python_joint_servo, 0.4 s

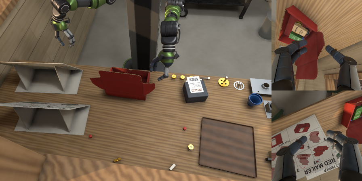R joints 28 -10 126 -20 -93 -106, 410 -385 226, 34 19 -92, 14 96 25, 53, tips 0 -35 146, 12 34 147, -12 34 146. L joints -1 -1 115 -8 -68 -134, 557 181 240, 26 -33 -91, 81 59 2, 50, tips 0 33 145, 12 -34 146, -12 -34 146. Torso joints 828. Base. Camera 1139 217 1057, -49 -13 -86, -19 98 -4
right.servo_j([0.487, -0.171, 2.198, -0.341, -1.622, -1.851])
right.gripper.move(0.053)
right.move_thumb(0.000, -0.035, 0.146)
right.move_index(0.012, 0.034, 0.147)
right.move_middle(-0.012, 0.034, 0.146)
left.servo_j([-0.020, -0.011, 2.011, -0.147, -1.194, -2.343])
left.gripper.move(0.050)
left.move_thumb(0.000, 0.033, 0.145)
left.move_index(0.012, -0.034, 0.146)
left.move_middle(-0.012, -0.034, 0.146)
torso.move(0.828)
base.move(0.000, 0.000, 0.000)

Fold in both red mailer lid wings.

right.servo_j([0.338, -0.115, 2.150, -0.037, -1.456, -2.209])
right.move_thumb(0.000, -0.036, 0.146)
right.move_index(0.012, 0.035, 0.147)
right.move_middle(-0.012, 0.035, 0.146)
left.servo_j([0.148, 0.030, 1.853, 0.249, -1.055, -2.457])
left.gripper.move(0.053)
left.move_thumb(0.000, 0.036, 0.146)
left.move_index(0.012, -0.034, 0.147)
left.move_middle(-0.012, -0.035, 0.147)
